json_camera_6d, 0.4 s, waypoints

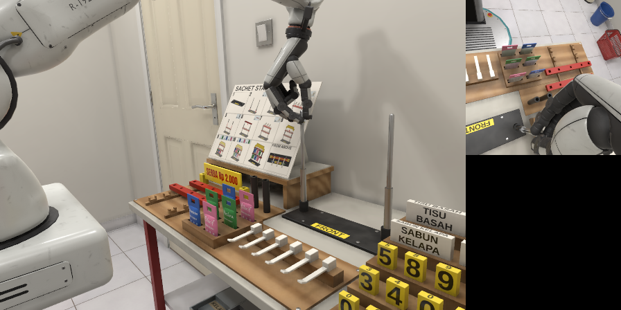R 180 -104 870, 47 88 10, -85 42 31, 0, tips 21 55 176, 33 76 177, 9 75 177, -14 57 92, -30 56 83. Base. Camera 376, -7 -97 -22
{"arm": {"position": [0.180, -0.104, 0.870], "rotation": [-0.234, 0.231, -0.944, -0.851, 0.421, 0.314], "gripper": 0.000, "thumb": [0.021, 0.055, 0.176], "index": [0.033, 0.076, 0.177], "middle": [0.009, 0.075, 0.177], "ring": [-0.014, 0.057, 0.092], "little": [-0.030, 0.056, 0.083]}, "base": [0.000, 0.000, 0.000]}

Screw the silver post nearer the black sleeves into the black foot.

{"arm": {"position": [0.179, -0.104, 0.870], "rotation": [-0.369, 0.230, -0.901, -0.812, 0.391, 0.432], "gripper": 0.000, "thumb": [0.025, 0.087, 0.164], "index": [0.030, 0.063, 0.172], "middle": [0.007, 0.063, 0.171], "ring": [-0.014, 0.057, 0.085], "little": [-0.029, 0.057, 0.078]}, "base": [0.000, 0.000, -0.001]}
